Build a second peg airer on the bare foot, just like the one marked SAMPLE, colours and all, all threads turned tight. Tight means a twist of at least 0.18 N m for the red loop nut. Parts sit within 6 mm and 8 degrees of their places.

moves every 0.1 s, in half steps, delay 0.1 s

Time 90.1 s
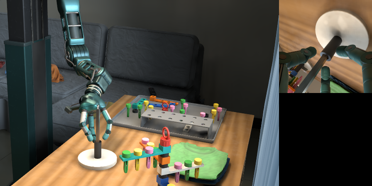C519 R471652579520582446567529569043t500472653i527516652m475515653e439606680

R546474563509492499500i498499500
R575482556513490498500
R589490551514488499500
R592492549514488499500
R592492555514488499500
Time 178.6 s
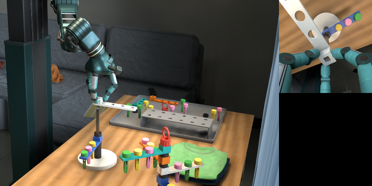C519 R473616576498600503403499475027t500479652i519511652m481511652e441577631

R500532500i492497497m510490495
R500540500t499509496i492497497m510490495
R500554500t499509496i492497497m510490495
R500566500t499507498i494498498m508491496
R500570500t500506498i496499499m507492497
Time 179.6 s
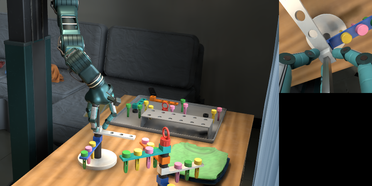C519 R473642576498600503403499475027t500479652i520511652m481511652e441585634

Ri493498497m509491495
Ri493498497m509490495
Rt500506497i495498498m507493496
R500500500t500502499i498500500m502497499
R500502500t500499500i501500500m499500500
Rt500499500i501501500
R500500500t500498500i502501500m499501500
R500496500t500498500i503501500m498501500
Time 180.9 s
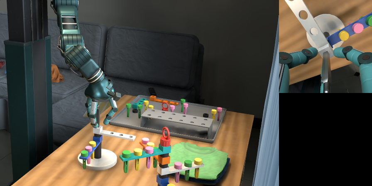C519 R472635575498600503403499475036t500474653i522513652m477514653e441584633

R515414504500498500500
R535428507499498498500
R567456513496496498500
R593484519494496499500
R605496525493496497500
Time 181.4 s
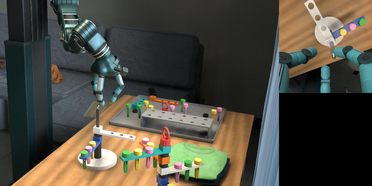C519 R480616577499600501404499473037t500473653i523513653m476514653e445577632

R606498530494494495500
R603498534494494495500
R600496536494494495500
R599498542494494495500
R599498544493496493500
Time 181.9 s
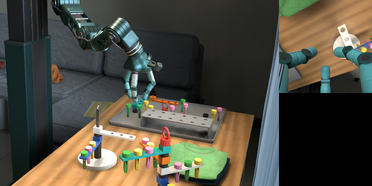C519 R508615585502600495405501468037t500473653i523513653m476514653e460576638

R598498550494496492500
R595498552495494494500
R592496555495494494500
R589496559497496492500
R587498563497496492500
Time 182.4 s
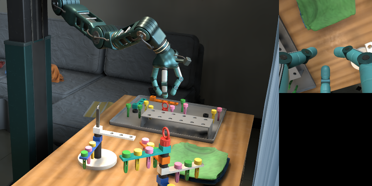C519 R534615598508599491407504464037t500473653i523513653m476514653e473576647

R587498565497494492500
R584496568497494492500
R580496570499496491500
R577498575499496491500
R575498576499494491500
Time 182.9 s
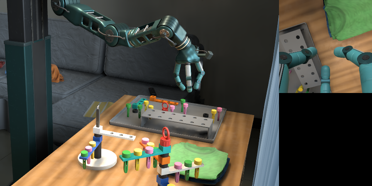C519 R557614615515598489409509460037t500473653i523513653m476514653e484576657

R573498580499494491500
R570496583499494491500
R567498585499494491500
R562498586501496492500
R559498588501496492500
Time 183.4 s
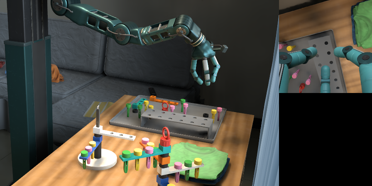C519 R576613637523597488412515455037t500473653i523513653m476514653e493576669

R557498589501494492500
R555498593501494492500
R552496596501494492500
R549496598501494492500
R545496593503496490500
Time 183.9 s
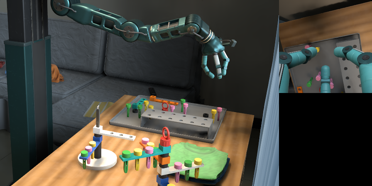C519 R592613662530595491416522451037t500473653i523513653m476514653e499575681

R537498582503496493500
R526500563502496496500
R513500535
R505500511500500497500
hold
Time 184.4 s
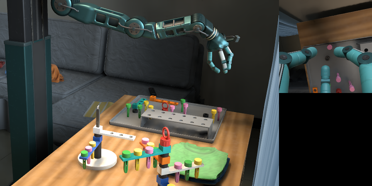C519 R600612681535594494418527449037t500473653i523513653m476514653e503573691

R499500498
hold
hold
hold
R500508500e502504499
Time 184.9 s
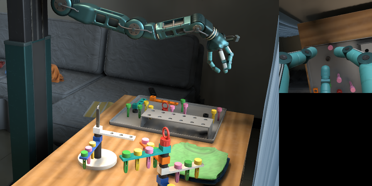C519 R601612681536593493419527449037t500473653i523513653m476514653e502574691

R500520500e502518499
R500532500e502532499
R500544500e500540500
R500548500e499540498
R500542500e500536500
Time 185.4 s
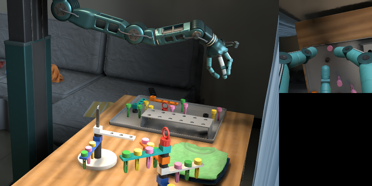C519 R601620681535593494419527449037t500473653i523513653m476514653e502580691

R500534500e502534499
R500532500e502534499
R500532500e502534499
R500536500e500536500
R500534500e502534499
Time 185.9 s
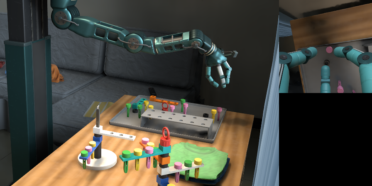C519 R601630681535593494419527449037t500473653i523513653m476514653e502589691

R499536498e502536499
R499534498e502536499
R500536500e500536500
R500534500e502534499
R500534500e500534500
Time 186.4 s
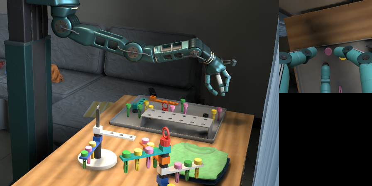C519 R601640680535593493419527449037t500473653i523513653m476514653e502599691

R500532500e502534499
R500532500e502536499
R500524500e502532499
R500512500e502518499
hold
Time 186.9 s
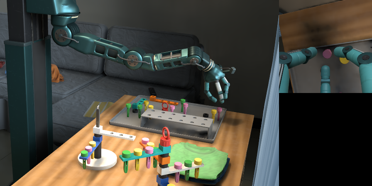C519 R601647680535593493419527449037t500473653i523513653m476514653e502608691

hold
hold
hold
R500524500501500502500
R501546502
R500556500
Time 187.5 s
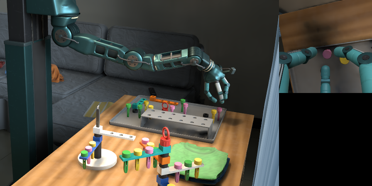C519 R601649681535593494419527449037t500473653i523513653m476514653e502608691

R500550500
R500532500
hold
hold
R498500501
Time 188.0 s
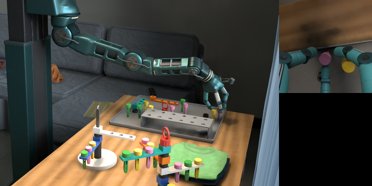C519 R601659681535594494418527449037t500473653i523513653m476514653e502610691

hold
hold
Rt500503500i497498500m503498500
Rt500506500i495497500m505497500
Rm505497500
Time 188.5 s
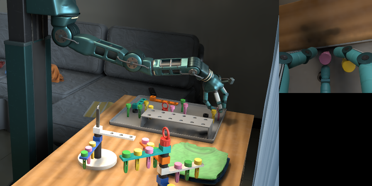C519 R600659681535594494418527449034t500475653i522513653m478513653e502611691

Rt500506500i495497500m505497500
Rt500505500i495497500m505497500
Rt500505500i495497500m505497500
Rt500501499i498499499m502499499
Rt500504498i494497497m506497497
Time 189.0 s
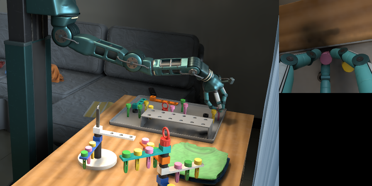C519 R600659681535594494418527449021t500482653i517510654m483510654e502611691

Rt500508496i490494494m510494494
Rt500509496i488493494m512493494
hold
hold
R502472499
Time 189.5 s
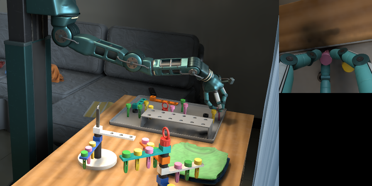C519 R600659681535594494418527449019t500483652i516509652m484509652e502611691

R499446491
R493444456499506498500
R485464417499512498500
R482478397498514497500
R479484392498514497500
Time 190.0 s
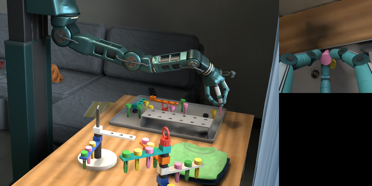C519 R599649669536593491416528453019t500483652i516509652m484509653e501609687

R473486394496514498500
R468484395496514498500
R462484397497516500500
R458484397497516502500
R454486400498514504500
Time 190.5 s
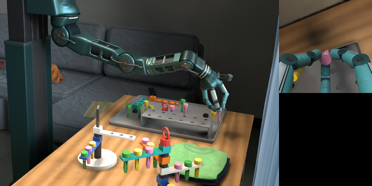C519 R590645640535592484411528464019t500483652i516509652m484509653e497608674

R451486402498514504500
R444486405498516504500
R439484409499516506500
R434484412499516506500
R431484414501516504500
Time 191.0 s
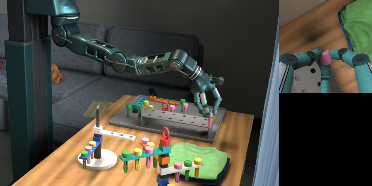C519 R575641615529593479406524477019t500483652i516509652m484509653e490605662

R425486421502516506500
R420484424500514507500
R417484429501514509500
R413486435503516508500
R408484438502516506500
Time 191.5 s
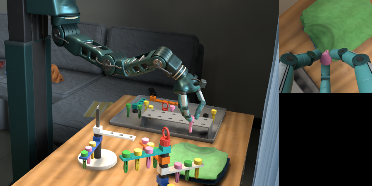C519 R554637594520595476402519490019t500483652i516509652m484509653e482605652

R406486445502514506500
R402486450503514508500
R401486456505516506500
R397486461505516506500
R397486466505516506500
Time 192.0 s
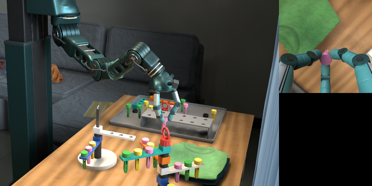C519 R528633580512596477401514505019t500483652i515509652m484509653e471609644

R396484472505516506500
R392484477505516506500
R391484483505514506500
R393484486505514506500
R410488491504514505500
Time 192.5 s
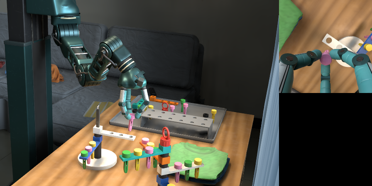C519 R499629574504598479402508519019t500483652i516509652m484509653e458614638

R429490497504512505500
R460494499
hold
hold
hold
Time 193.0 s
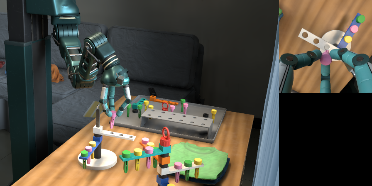C519 R486627573501598481404506526019t500483652i515509652m484509653e451615635

hold
R500506500492498496500
R498512501483498493500
R497522500485498493500
R497528500
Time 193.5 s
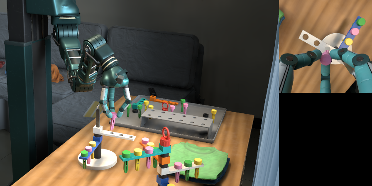C519 R486629573504596473404511524019t500483652i515509652m484509653e450620637

R496534498
R496538498
R496544498
R496544498
R497528500
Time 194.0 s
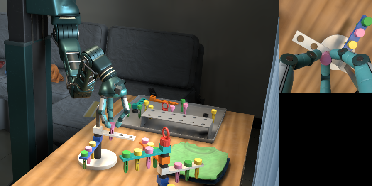C519 R485639573505596473403511523019t500483652i515509652m484509653e448627640

R498510501
R500500500
hold
Rt500506498i492495496m509495496
R500500500t500502500i497498499m503498499
Rt500499500i501500500m499500500
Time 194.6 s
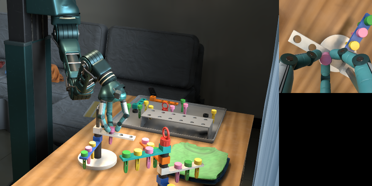C519 R485641573505596473403511524019t500483652i516509652m484509653e447630641

R500502500i501501500m499501500
Rt500498499i501501499m498501499
R500498500t500498500i502501500m498501500
R501490502t500494500i505503500m494503500
R501478502t500493500i506503500m493504500
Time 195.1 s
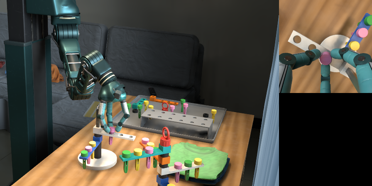C519 R485642573505596473403511524024t500480652i518510652m483510652e447630641

R503472500m495503500
R503480500m498501500
R501492502
hold
hold
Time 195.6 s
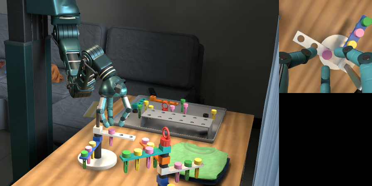C519 R485637573505596473403511524037t500473652i523513652m477513652e448627639

hold
R500490500e500492500
R500476500e500476500
R500458500e500460500
R500448500e500450497
R500446500e502450496
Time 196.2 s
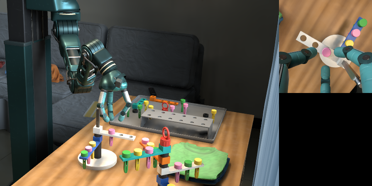C519 R485630573505596473403511524037t500473652i523514652m477513652e448622639

R500456500e502458499
R500462500e500462500
R500462500e500462500
R500466500e500464503
R500478500e498474504
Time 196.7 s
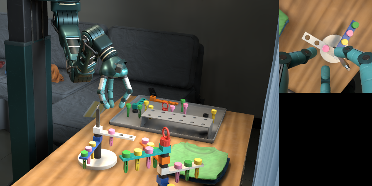C519 R485619573505596473403511524037t500473652i523514652m477513652e448610639

hold
hold
hold
hold
hold
R516504523502498499500
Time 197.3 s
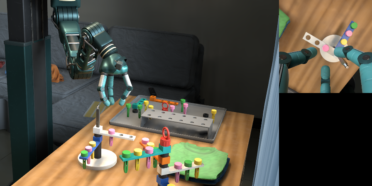C519 R485617573505596473403511524037t500473652i523514652m477513652e448607639

R534512547502494499500
R549520568503488500500
R553522580504486499500
R555524586504486499500
R550526590504486499500
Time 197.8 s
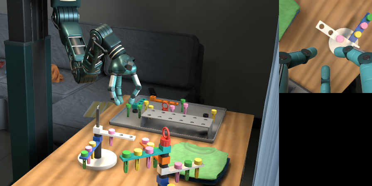C519 R495621586507596475402512517037t500473652i523514652m477513652e453614645

R547526592506484501500
R544524594506484501500
R540524597506484501500
R536526597506486498500
R530528597507486500500
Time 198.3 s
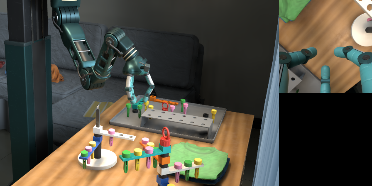C519 R507627611510597480401511503037t500473652i523514652m477513652e459624658

R524528598506484501500
R520528599506484501500
R517528601506484501500
R511528603506482501500
R505528602506482501500
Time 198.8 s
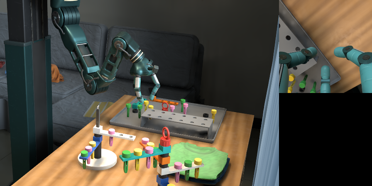C519 R514635637513598486401511490037t500473652i523514652m477513652e461634671

R500530602507484503500
R496530600507484503500
R488530600505482504500
R483530596504482502500
R483526582504484502500
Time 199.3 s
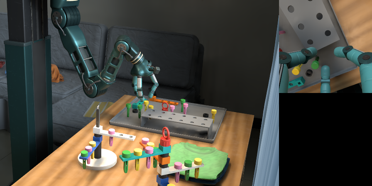C519 R513643665513599492404510474037t500473652i523514652m477513652e458642686

R485520561504488502500
R492510533504494502500
R498504511
R500500500
hold
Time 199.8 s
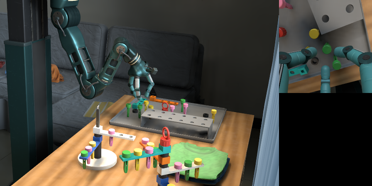C519 R510647679512599495406510466037t500473652i523514652m477513652e454646693

R499504498
R500522497501500502500
R500540497502500506500
R502550499
R500550500
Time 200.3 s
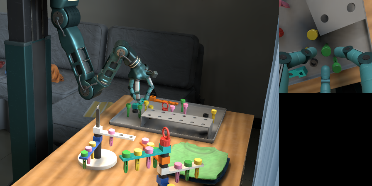C519 R510652678510599496406508467037t500473652i523514652m477513652e452647694

R500532500
hold
hold
hold
Rt500504500i496498500m504498500
hold
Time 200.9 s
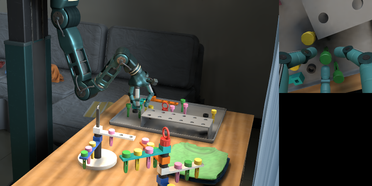C519 R510659678509599496406508467037t500473652i523514652m477513652e447649697

Rt500504500i496498500m504498500
Rt500504500i496497500m504498500
Rt500504500i496497500m504498500
Rt500504500i496497500m504498500
Rt500504500i495497500m504498500
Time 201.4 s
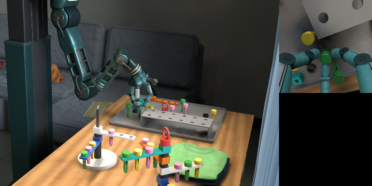C519 R510659678509599496406508467023t500480652i517510653m483510652e447649697

Rt500504500i495497500m504498500
Rt500502499i496498498m503498498
Rt500505497i492496495m508496495
Rt500508496i489493493m511493494
hold
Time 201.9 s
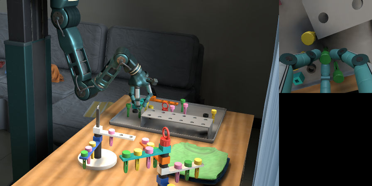C519 R510659678509599496406508467019t500482652i515509652m485509652e447649697

Rm510494495
hold
hold
R498480487500502500500
R495462469499506498500
R491456440499514496500
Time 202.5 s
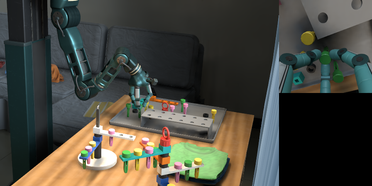C519 R510657677509599496406508467018t500482652i515509652m485509652e448649696

R486460416499520498500
R484462403499520498500
R484464400498520497500
R486466399497520500500
R489468399498520501500
